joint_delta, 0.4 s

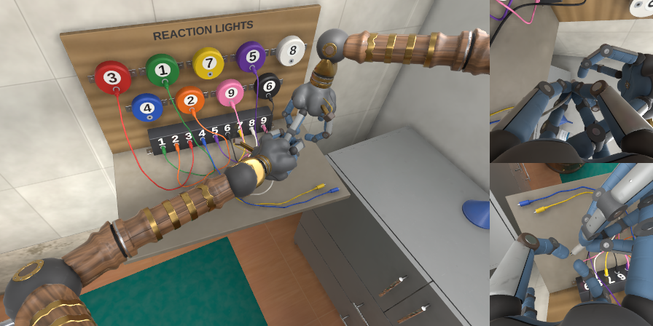R joints 43 97 -103 90 108 -75 10, 724 -228 172, -10 16 -98, 84 54 0, 19, tips 0 -19 163, 138 0 164, 0 19 162, -137 0 165. L joints 37 62 -100 111 19 -28 -90, 697 -186 174, 51 -79 -34, 73 18 66, 1, tips 0 12 179, 11 1 179, 0 -10 180, -10 1 179. Torso joints 394. Base. Camera 169 184 821, 60 -24 -77, -33 -94 4

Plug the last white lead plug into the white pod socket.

R533534527469536455452499t500501500i507500494m500500500r491500493 L500500500500500500500499t500492496i487500492m500514492r513500493 B500500500
